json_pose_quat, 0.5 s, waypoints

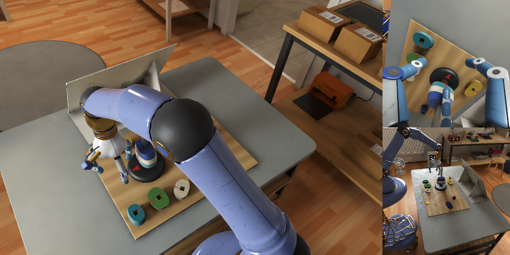R 543 2 132, -11 1 -99, 94 -32 -11, 85, tips 0 -51 146, 44 25 146, -43 25 147. Base. Camera 115 278 861, 37 -56 -74, -79 -61 6
{"arm": {"position": [0.543, 0.002, 0.132], "rotation": [0.036, -0.811, -0.582, 0.044], "gripper": 0.085, "thumb": [0.000, -0.051, 0.146], "index": [0.044, 0.025, 0.146], "middle": [-0.043, 0.025, 0.147]}, "base": [0.000, 0.000, 0.000]}

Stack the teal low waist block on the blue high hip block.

{"arm": {"position": [0.449, 0.061, 0.058], "rotation": [-0.001, -0.614, -0.790, 0.001], "gripper": 0.086, "middle": [-0.044, 0.025, 0.147]}}
